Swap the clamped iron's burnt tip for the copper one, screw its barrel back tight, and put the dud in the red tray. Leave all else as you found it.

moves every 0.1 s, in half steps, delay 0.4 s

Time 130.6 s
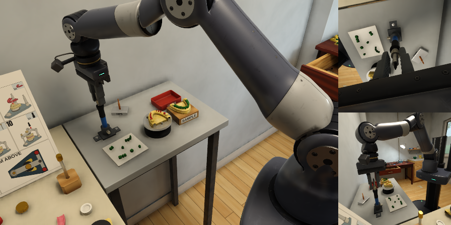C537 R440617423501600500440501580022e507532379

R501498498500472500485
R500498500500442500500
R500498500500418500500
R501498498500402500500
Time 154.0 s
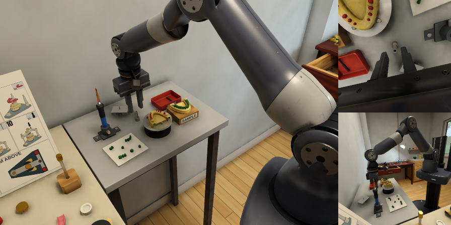C537 R464639440501600500418501443028e515534391

R502506501
hold
hold
R501498498500502500480
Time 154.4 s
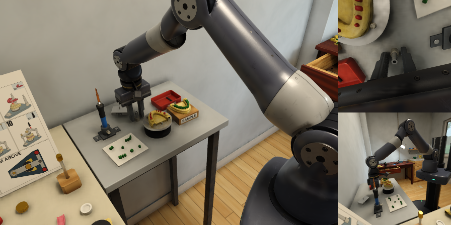C537 R464650440500600500418500442028e512539394

hold
hold
hold
R503496499500496500500
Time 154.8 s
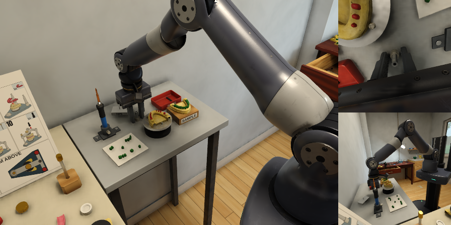C537 R464650440500600500418500442028e512539394

R503486499500482500500
R503474499500470500500
R501460498500464500500
R498450499500462500500
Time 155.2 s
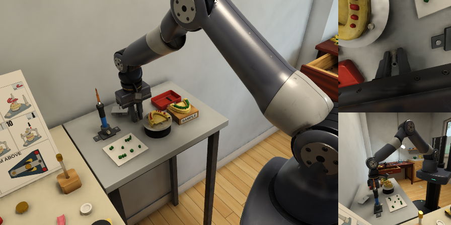C537 R464650440500600500418500443015e512539394

R496442495500462500500
R490436492500462500500
R486436488500462500500
R481438485500462500500
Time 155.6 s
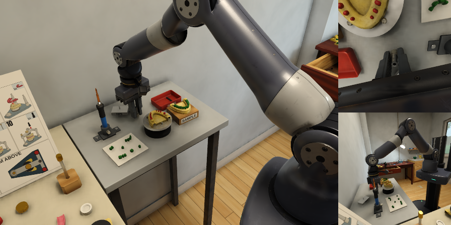C537 R464644440500600500433500426015e513537392

R477440483500462500500
R477440480500462500500
R473442478500462500500
R471446477500462500500
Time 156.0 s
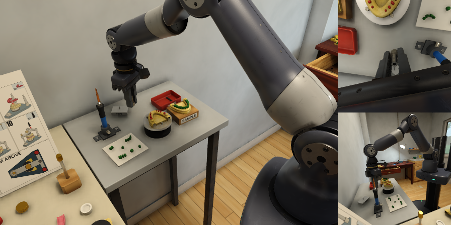C537 R461629438500600500461500408015e516530387

R468448475500462500500
R467448473500462500500
R467450473500462500500
R464454473500462500500
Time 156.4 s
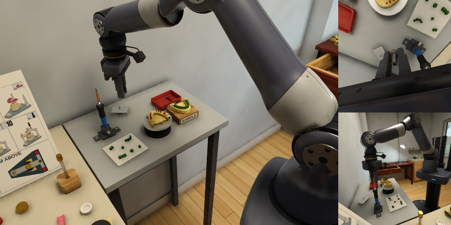C537 R456618434500600500485500401015e516528384

R466460474500462500500
R470468476500464500500
R475476479500462500500
R481486485500462500500
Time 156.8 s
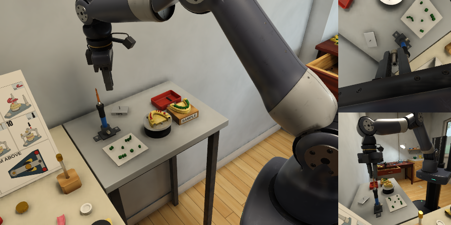C537 R448607428501600500514500401015e514526380

R491500491500462500500
R496508495499464502500
R499506497499478502500
hold
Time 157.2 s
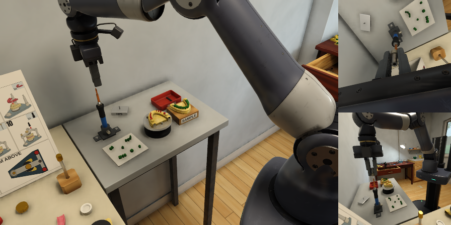C537 R441601424501600500542500409015e511528378

hold
hold
R502510501
R502522501
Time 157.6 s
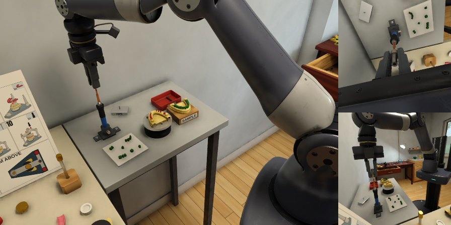C537 R440603423500600500560500420015e510528377

R502528501
R502526501500500500500
R503526499
R503528499
R503528499
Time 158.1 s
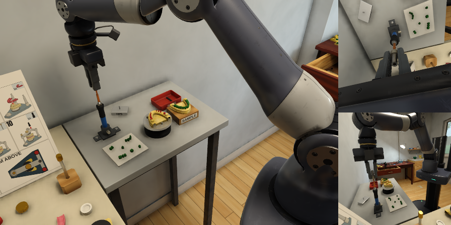C537 R440606423500600500560500420015e509529378

R503526499
R502524501
R503520499
R503512499
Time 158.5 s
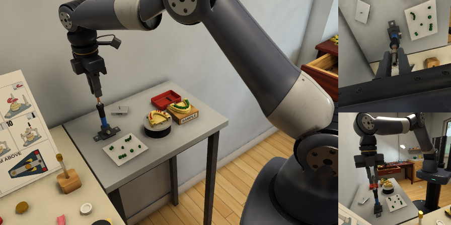C537 R440611423501600500560499420015e508531378

hold
hold
R503500499500528500500
R504500500500558500500
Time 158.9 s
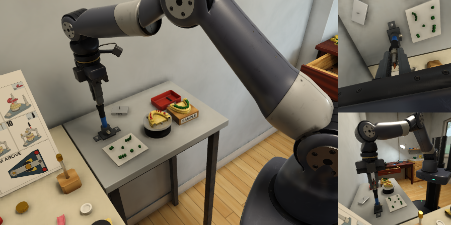C537 R440617423500600500560500420015e507532379

R504502500500582500500
R504502500500596500500
R505502498500604500500
R505502498500604500500
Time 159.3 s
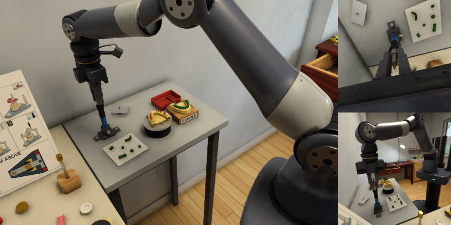C537 R440617423500600500553500415015e507532379

R505502498498604499500
R505502498498600499500
R505502498500578500500
R505502498500550500500
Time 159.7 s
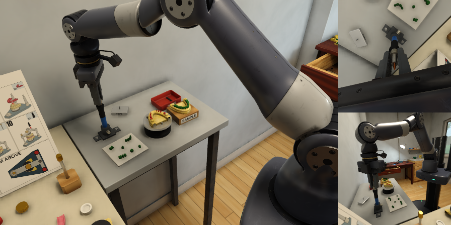C537 R440617423500600500478500402015e507532379

R505502498498538499500
R505502498498534499500
R505502498498534499500
R505502498498540499500
